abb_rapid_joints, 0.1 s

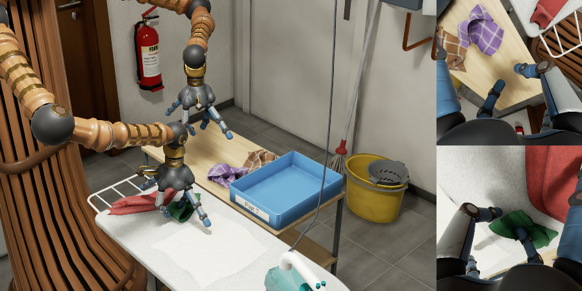R joints 29 70 -116 94 68 -71 -6, 586 -65 910, -5 -4 -100, 17 98 -5, 46, tips 0 -32 178, 146 0 158, 0 34 180, -146 0 158. L joints 66 68 -110 126 60 -89 146, 496 242 1038, 0 0 -100, -15 -99 0, 34, tips 0 27 179, 146 0 157, 0 -27 179, -146 0 158. Torso joints 560. Base. Camera 1538 -1378 2124, -44 74 -52, 87 50 -2
T_ROB_R: MoveAbsJ [28.7,69.9,-115.7,94.2,68.4,-70.5,-5.8], vmax, fine, tool0;
T_ROB_R: g_MoveTo 45.8;
T_ROB_R: Set_thumb [0.0,-31.8,178.5];
T_ROB_R: Set_index [145.7,0.0,157.9];
T_ROB_R: Set_middle [0.3,33.5,179.9];
T_ROB_R: Set_ring [-145.7,0.0,157.9];
T_ROB_L: MoveAbsJ [65.9,67.5,-109.8,126.3,60.2,-88.6,146.0], vmax, fine, tool0;
T_ROB_L: g_MoveTo 33.9;
T_ROB_L: Set_thumb [0.0,26.7,178.7];
T_ROB_L: Set_index [146.0,0.0,157.5];
T_ROB_L: Set_middle [-0.3,-26.8,179.3];
T_ROB_L: Set_ring [-145.7,0.0,157.7];
Set_torso [559.7];
Set_base [0.0,0.0,0.0];

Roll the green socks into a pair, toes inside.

T_ROB_R: MoveAbsJ [32.3,68.6,-115.9,95.4,67.1,-66.7,-7.9], vmax, fine, tool0;
T_ROB_R: g_MoveTo 42.5;
T_ROB_R: Set_thumb [0.0,-31.9,178.5];
T_ROB_R: Set_index [146.0,0.0,157.6];
T_ROB_R: Set_middle [-0.7,29.6,179.1];
T_ROB_R: Set_ring [-146.4,0.0,157.3];
T_ROB_L: MoveAbsJ [65.8,67.5,-109.7,126.3,60.2,-88.6,146.0], vmax, fine, tool0;
T_ROB_L: g_MoveTo 34.2;
T_ROB_L: Set_index [146.4,0.0,157.4];
T_ROB_L: Set_middle [-0.3,-26.7,179.3];
T_ROB_L: Set_ring [-146.0,0.0,157.4];
Set_base [0.2,-0.1,0.0];
